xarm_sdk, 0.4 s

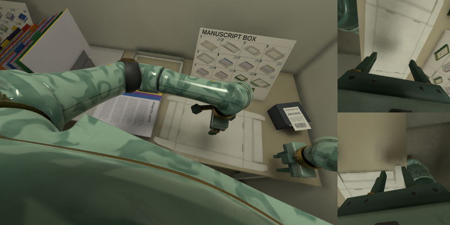R 342 -350 869, 1 0 -100, -94 -33 -1, 43. L 366 -42 962, 13 1 -99, 97 19 13, 89. Base. Camera 89 26 1477, 41 18 -89, 41 -91 0
right.set_servo_cartesian([341.9, -350.0, 869.4, -179.6, -0.1, -70.7])
right.set_gripper_position(328)
left.set_servo_cartesian([366.3, -42.0, 962.0, 172.4, 1.1, 100.9])
left.set_gripper_position(689)
base.move(0.0, 0.0, 0.0)

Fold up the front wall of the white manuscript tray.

right.set_servo_cartesian([341.8, -350.1, 869.4, -179.6, -0.2, -70.7])
left.set_servo_cartesian([308.9, -21.4, 1027.6, 169.3, 0.7, 100.8])
left.set_gripper_position(355)
